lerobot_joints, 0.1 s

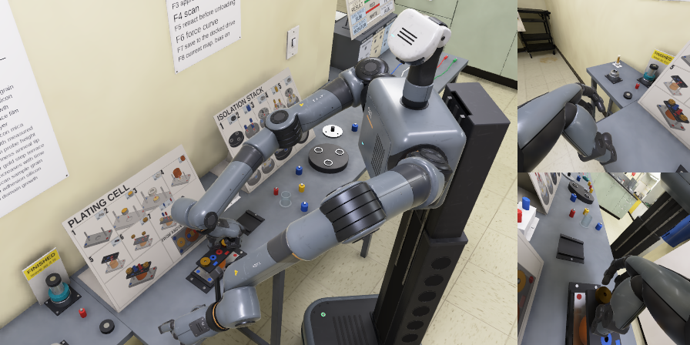R joints 76 -1 -78 35 101 -105 -145, 525 27 59, 0 1 -100, -97 -26 0, 22, tips 17 20 107, 26 73 109, 6 44 75, -13 40 66. L joints 108 64 -147 98 159 13 30, 637 309 129, 24 -60 -77, -86 -49 12, 23, tips 17 -19 108, 26 -73 109, 6 -44 75, -13 -41 67. Torso joints 754. Base. Camera 505 948 1167, -6 -74 -67, -100 8 0
{"right_j1.pos": 75.8, "right_j2.pos": -0.7, "right_j3.pos": -78.0, "right_j4.pos": 35.2, "right_j5.pos": 101.2, "right_j6.pos": -104.9, "right_j7.pos": -144.8, "right_grip.pos": 23, "right_thumb_x.pos": 17.0, "right_thumb_y.pos": 19.5, "right_thumb_z.pos": 107.5, "right_index_x.pos": 26.3, "right_index_y.pos": 72.8, "right_index_z.pos": 109.5, "right_middle_x.pos": 5.6, "right_middle_y.pos": 43.8, "right_middle_z.pos": 74.9, "right_ring_x.pos": -13.1, "right_ring_y.pos": 40.5, "right_ring_z.pos": 66.2, "left_j1.pos": 107.7, "left_j2.pos": 63.8, "left_j3.pos": -146.8, "left_j4.pos": 98.4, "left_j5.pos": 159.1, "left_j6.pos": 13.2, "left_j7.pos": 29.7, "left_grip.pos": 24, "left_thumb_x.pos": 17.4, "left_thumb_y.pos": -18.8, "left_thumb_z.pos": 107.5, "left_index_x.pos": 26.4, "left_index_y.pos": -73.3, "left_index_z.pos": 109.3, "left_middle_x.pos": 5.6, "left_middle_y.pos": -43.6, "left_middle_z.pos": 74.6, "left_ring_x.pos": -13.1, "left_ring_y.pos": -40.6, "left_ring_z.pos": 66.9, "t1.pos": 754.1, "forward.pos": 0.0, "left.pos": 0.0, "turn_left.pos": 0.0}

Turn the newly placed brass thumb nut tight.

{"right_j1.pos": 75.9, "right_j2.pos": -2.5, "right_j3.pos": -80.0, "right_j4.pos": 35.1, "right_j5.pos": 98.0, "right_j6.pos": -106.7, "right_j7.pos": -152.0, "right_grip.pos": 23, "right_thumb_x.pos": 16.9, "right_thumb_y.pos": 19.6, "right_thumb_z.pos": 107.4, "right_index_x.pos": 26.7, "right_index_y.pos": 73.4, "right_index_z.pos": 109.4, "right_middle_x.pos": 5.6, "right_middle_y.pos": 43.5, "right_middle_z.pos": 74.9, "right_ring_x.pos": -13.2, "right_ring_y.pos": 40.5, "right_ring_z.pos": 66.3, "left_j1.pos": 107.8, "left_j2.pos": 63.6, "left_j3.pos": -146.9, "left_j4.pos": 98.4, "left_j5.pos": 159.2, "left_j6.pos": 13.2, "left_j7.pos": 29.7, "left_grip.pos": 24, "left_thumb_x.pos": 17.5, "left_thumb_y.pos": -18.7, "left_thumb_z.pos": 107.5, "left_index_x.pos": 26.6, "left_index_y.pos": -73.3, "left_index_z.pos": 109.2, "left_middle_x.pos": 5.6, "left_middle_y.pos": -44.2, "left_middle_z.pos": 74.3, "left_ring_x.pos": -13.2, "left_ring_y.pos": -40.6, "left_ring_z.pos": 67.0, "t1.pos": 754.1, "forward.pos": 0.0, "left.pos": 0.0, "turn_left.pos": 0.0}
